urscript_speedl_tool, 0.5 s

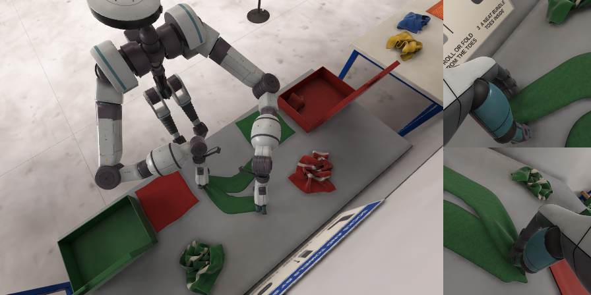R -169 1143 325, 0 100 -1, -8 -2 -100, 0, tips 19 52 152, 30 60 154, 3 60 154. L 113 1144 220, 2 100 -2, -9 2 100, 70, tips 21 -13 153, 30 -103 155, 6 -104 154. Base. Camera 1988, -6 90 42, 100 7 0

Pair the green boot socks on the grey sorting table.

speedl(in_tool([0.000, 0.000, 0.000, 0.00, 0.00, 0.00]), a=5) # right
rq_move(255) # right
set_thumb([0.000, 0.000, 0.000]) # right
set_index([0.000, 0.000, 0.000]) # right
set_middle([0.000, 0.000, 0.000]) # right
speedl(in_tool([0.000, 0.000, 0.010, 0.00, 0.00, 0.00]), a=5) # left
rq_move(104) # left
set_thumb([0.000, 0.000, 0.000]) # left
set_index([0.000, 0.000, 0.000]) # left
set_middle([0.000, 0.000, 0.000]) # left
set_base([0.000, 0.000, 0.000])
